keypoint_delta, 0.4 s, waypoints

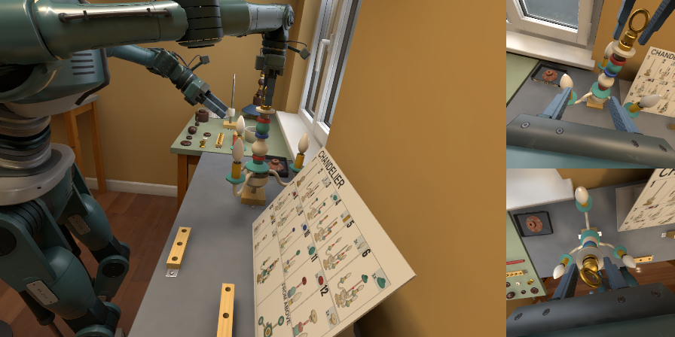R 58 145 793, 0 100 -1, 9 -1 -100, 46. L -71 207 846, 83 56 2, 2 1 -100, 69. Base. Camera 483, 5 42 91, 99 -12 0

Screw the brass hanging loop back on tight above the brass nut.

R500499501458501479541501519 L500500500 B500500500
